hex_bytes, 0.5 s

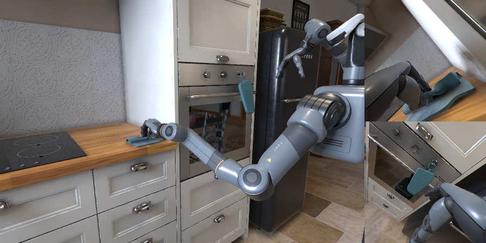R 541 -16 1074, 0 100 0, -60 0 80, 96, tips 17 -13 122, 29 106 123, 6 107 125, -18 107 121. L -165 253 977, -51 66 56, 47 75 -46, 1, tips 17 -29 123, 23 -46 123, 6 -47 124, -13 -47 121. Camera 1201, 0 19 98, 100 1 0

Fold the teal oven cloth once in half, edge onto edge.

7FF7FF8008008008010008008008008008008008008008008008008008078377DB82A7C67D0FFF800800800800800800800800800800800800
